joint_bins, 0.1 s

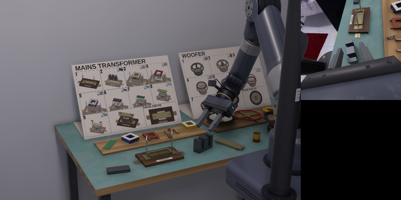R joints 12 50 96 45 74 29, 415 81 87, -26 75 -61, 94 33 1, 46. Torso joints 505. Base. Camera -784 857 689, 86 -40 -33, -42 -91 0

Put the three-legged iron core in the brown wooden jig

128 129 129 128 127 127 107 128 128 128 128
